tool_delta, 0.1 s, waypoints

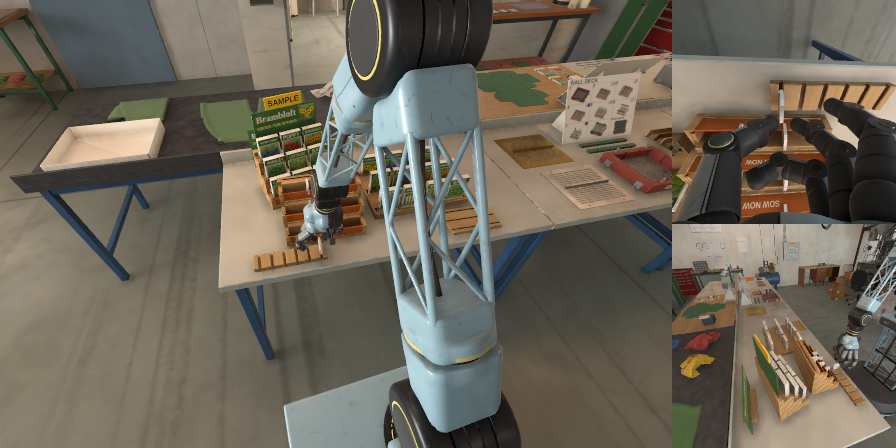R -53 753 651, -13 97 22, -97 -8 -22, 14, tips 0 -19 176, 30 60 178, 0 19 178, -30 -25 119. Base. Camera 859, 0 73 68, 100 0 0

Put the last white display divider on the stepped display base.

R503498514501500500499t500500500i500500500m500499499r500500501 B500500500
